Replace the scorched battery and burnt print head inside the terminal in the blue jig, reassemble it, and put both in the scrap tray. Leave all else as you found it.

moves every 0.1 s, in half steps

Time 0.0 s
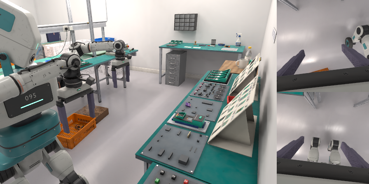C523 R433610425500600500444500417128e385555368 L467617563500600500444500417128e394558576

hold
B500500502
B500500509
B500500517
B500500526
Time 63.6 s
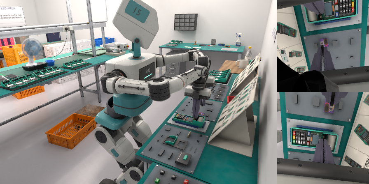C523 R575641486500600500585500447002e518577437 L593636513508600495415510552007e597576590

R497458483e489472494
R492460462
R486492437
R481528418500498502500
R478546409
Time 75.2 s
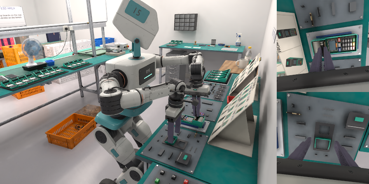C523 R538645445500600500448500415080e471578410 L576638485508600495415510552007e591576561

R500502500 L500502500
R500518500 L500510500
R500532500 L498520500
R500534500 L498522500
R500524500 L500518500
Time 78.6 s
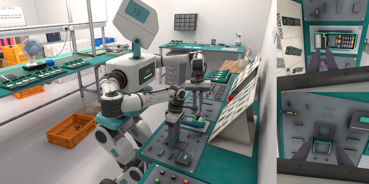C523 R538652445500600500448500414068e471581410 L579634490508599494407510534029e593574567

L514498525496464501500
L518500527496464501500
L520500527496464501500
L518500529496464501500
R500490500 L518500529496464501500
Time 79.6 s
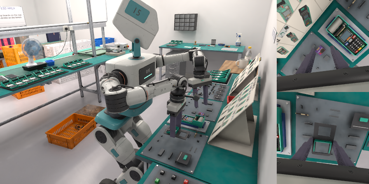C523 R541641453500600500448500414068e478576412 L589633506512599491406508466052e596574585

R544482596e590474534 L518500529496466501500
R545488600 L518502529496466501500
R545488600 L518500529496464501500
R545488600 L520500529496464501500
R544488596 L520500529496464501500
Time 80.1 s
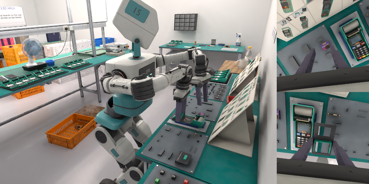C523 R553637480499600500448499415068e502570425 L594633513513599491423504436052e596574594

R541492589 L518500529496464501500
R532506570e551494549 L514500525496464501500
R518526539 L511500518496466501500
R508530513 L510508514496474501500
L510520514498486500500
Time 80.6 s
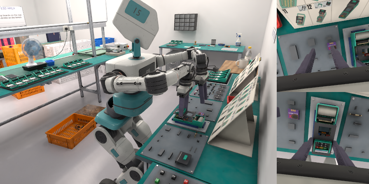C523 R559639495499600500448500414068e514570435 L597634519515598491445501416052e596575600

R500504502 L508522513500496500500
hold
L500502500
hold
hold
R500508498
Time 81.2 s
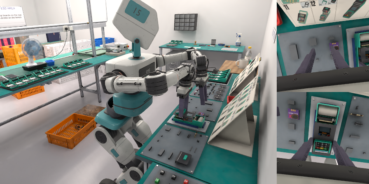C523 R560640495500600500448500414068e514571435 L598637521515598491448500414052e596577602

R500516498
R500520498
R502518498
R502516498
R502514500
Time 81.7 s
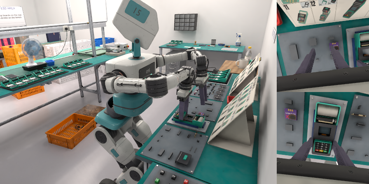C523 R560645495500600500448500414068e515573435 L598637521515598491448500414052e596577602

R500508500
hold
hold
R500508500
R500518500
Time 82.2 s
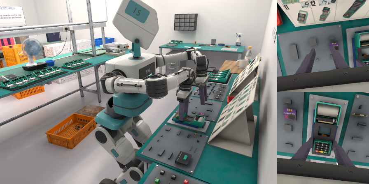C523 R560646495500600500448500414068e515574435 L598637521515598491448500414052e596577602

R500526500
R500532500
hold
hold
R498520500
R498510500
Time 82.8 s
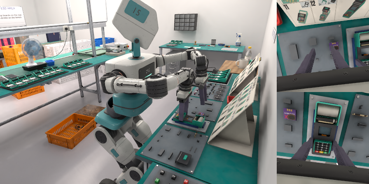C523 R560646495500600500448500414068e515574435 L598637521515598491448500414052e596577602

R498500500
R498492500
R500490500
R500492500
hold
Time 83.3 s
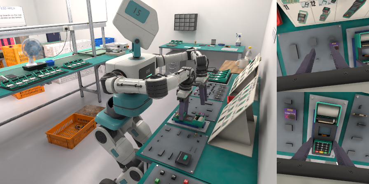C523 R560645495500600501448500414068e515574435 L598637521515598491448500414052e596577602

hold
R500500500
R500504500
R500506500
R500504500498500500512
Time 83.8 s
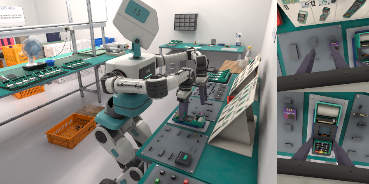C523 R560646495500600500448500414068e515574434 L598637521515598491448500414052e596577602

hold
R500500500
hold
hold
hold
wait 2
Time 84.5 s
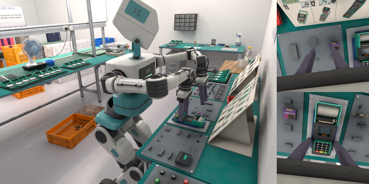C523 R560646495500600500448500414080e515574435 L598637521515598491448500414052e596577602

R500480500
R500456498e494472501
R499430492e486460498
R495418479e477460490
R488440447e460478469
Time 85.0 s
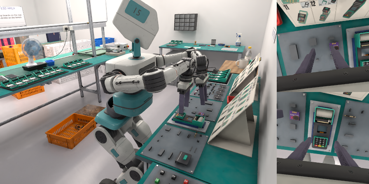C523 R559631491500600500448500414080e512567434 L598637521515598491448500414052e596577602

R483474414500500500464e443498451
R478500397e434514443
R478510393e431518447
R478512395500500502500e431518453
R478512395e433516461
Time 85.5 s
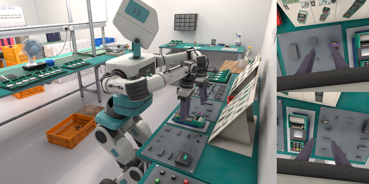C523 R554631463500600501448501414046e495570420 L598637521515598491448500414052e596577602

R478510395
R478510393
R478510393
R478512395
R480512396
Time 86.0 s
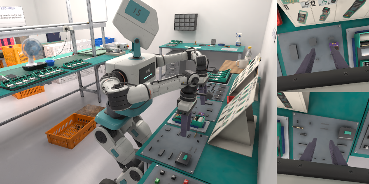C523 R548634434500600501448500414044e478575412 L598637521515598491448500414052e596577602

R480510396e455508489
R479510400e465506492
R481512412e468504495
R487526439e478508497
R495530467e492516497
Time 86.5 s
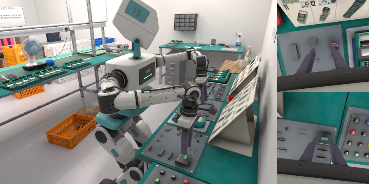C523 R544639412500600501448500414044e469577410 L598637521515598491448500414052e596577602

R498522488498500500500e498512498
Re496502499
R500500500
hold
R500502500
R500516500
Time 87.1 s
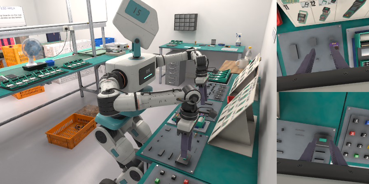C523 R544641411500600500448500414044e469579410 L598637521515598491448500414052e596577602

R500530500
R500532500
R500524500
R500512500
hold
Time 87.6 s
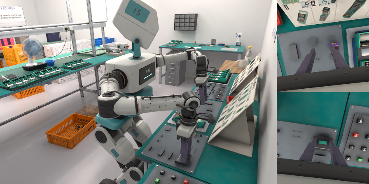C523 R544647411500600500448500414044e468581410 L598637521515598491448500414052e596577602

hold
R500500500500500500460
R500500500500500500460
R500500500500500500460
hold
R500500500500500500473
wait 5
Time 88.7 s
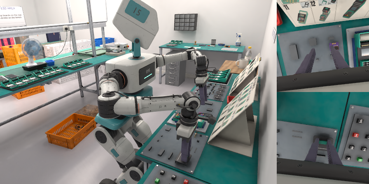C523 R544647411500600500448500414027e468581410 L598637521515598491448500414052e596577602

R500484500
R503464505
R514448525
R525444548502500500500
R537460573502500498500e541474510
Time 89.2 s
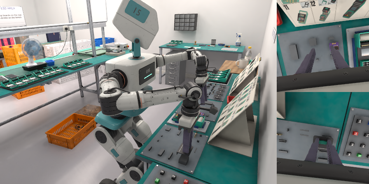C523 R546637417500600500448500414027e472578411 L598637521515598491448500414052e596577602

R547480588504500499500
R552490595504500499500
R551492597505500497500
R551492597505500497500
R552492595505500497500e566488529
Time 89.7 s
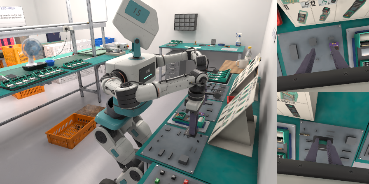C523 R560633442502600503448504415027e488574416 L598637521515598491448500414052e596577602

R554492596505500497500e564486532
R552490595505500497500e563488536
R551492597505500497500e563492540
R552492595505500497500e566494547
R548492591505500497500e559494548
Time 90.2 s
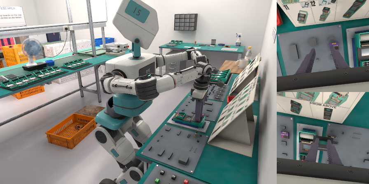C523 R574631469504600507448508415027e506571427 L598637521515598491448500414052e596577602

R544496582505500497500
R531512558
R517526531
R506522511
hold
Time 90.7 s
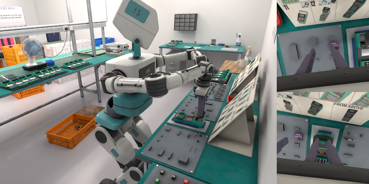C523 R581634482505599509448510415027e515573435 L598637521515598491448500414052e596577602

hold
hold
R500504500
R500508502
R500510500
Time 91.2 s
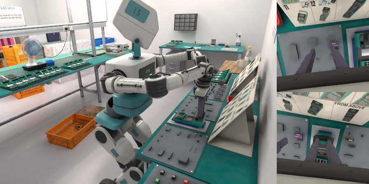C523 R581636482505599509448510415027e515573435 L598637521515598491448500414052e596577602

R498510500
R498508498
R497506495
R499506496498500502500
R500508498493500503500
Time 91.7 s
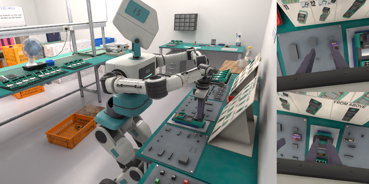C523 R580638482504600508448509415027e515574434 L598637521515598491448500414052e596577602

R502510502489498506500
R504510503487498508500
R502510502491500505500
R502508502496500501500
R500506500
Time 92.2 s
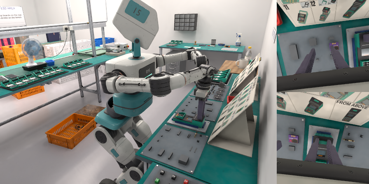C523 R581640482500600500449500414027e519574439 L598637521515598491448500414052e596577602

hold
hold
R500508500
R500516500
R500524500
R500528500
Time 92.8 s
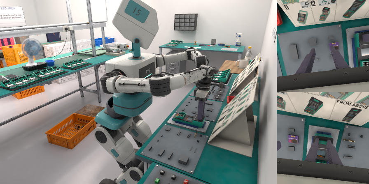C523 R581641482500600500449500414027e519574439 L598637521515598491448500414052e596577602

R500530500
R500528500
R500520500
R500510500
R500500500e500492502
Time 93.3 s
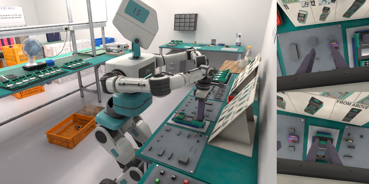C523 R581641482501600500449500414027e519574439 L598637521515598491448500414052e596577602

R500492500
R500490500
hold
hold
hold
R500502502
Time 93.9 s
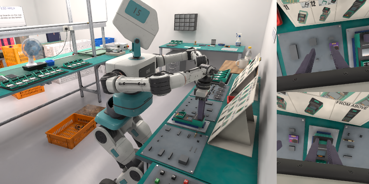C523 R581640482501600500449500414027e519573439 L599637521515598491448500414052e596577602

R500504502
R498504500
R498504500502500502525
hold
hold
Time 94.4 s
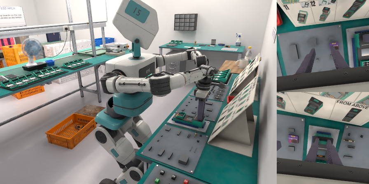C523 R581641482500600500449500414035e519574439 L598637521515598491448500414052e596577602

R500500500500500500500
hold
hold
hold
hold
R498482498 L494510489
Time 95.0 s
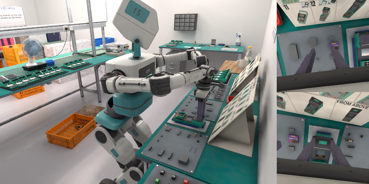C523 R581640482500600500449500414052e519574439 L598637521515598491448500414052e596577602

R495462493 L485520477e503502478
R480450475 L477530466e504500464
R459450451500500500528 L476536460
R444466432 L479532464
R437482421 L484522475
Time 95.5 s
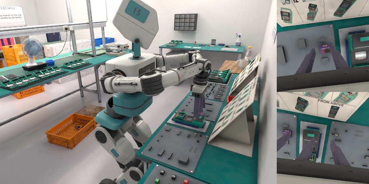C523 R571629470501600500449500414064e510569431 L593645512515598491448500414052e597578592

R434490419e424500441 L492510487
R432492416e419498447
R432494416e418504453
R434492419e421506461
R434492419e418506467
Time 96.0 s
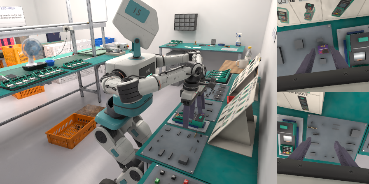C523 R553627447501600500449501414080e487570417 L592646511515598491448500414052e597579591

R434492419
R436492421
R442496430
R461512451
R480526473
